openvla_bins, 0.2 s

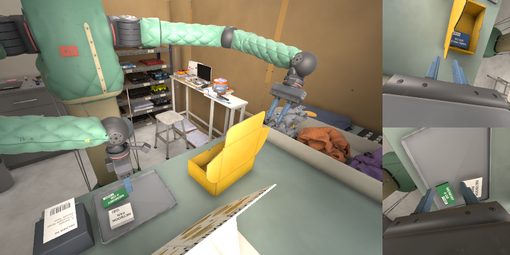R -226 191 623, 0 86 51, 48 45 -76, 64. L 327 -43 693, -38 89 24, -64 -44 63, 30. Base. Camera 560, 0 -86 -51

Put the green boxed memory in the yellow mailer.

103 136 124 129 110 118 149 128 128 128 128 128 128 71 128 128 128
